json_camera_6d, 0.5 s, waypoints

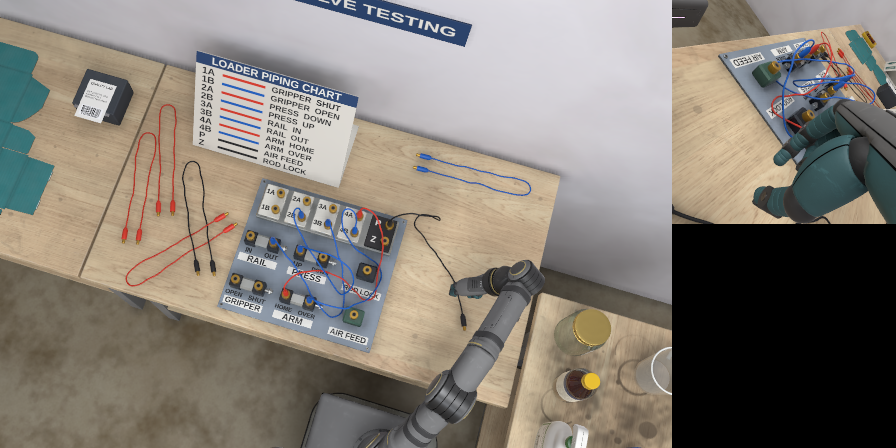R 306 172 1855, -2 27 96, -100 -10 1, 13, tips 12 21 104, 13 57 105, 6 37 62. Base. Camera 1957, 2 -29 -96
{"arm": {"position": [0.306, 0.172, 1.855], "rotation": [-0.097, 0.957, -0.274, -0.995, -0.098, 0.010], "gripper": 0.013, "thumb": [0.012, 0.021, 0.104], "index": [0.013, 0.057, 0.105], "middle": [0.006, 0.037, 0.062]}, "base": [0.000, 0.000, 0.000]}

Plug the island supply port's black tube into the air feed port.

{"arm": {"position": [0.329, 0.224, 1.942], "rotation": [0.084, 0.951, -0.297, -0.996, 0.075, -0.039], "gripper": 0.013, "thumb": [0.012, 0.022, 0.104], "index": [0.012, 0.057, 0.105], "middle": [0.005, 0.036, 0.062]}, "base": [0.000, 0.000, 0.000]}
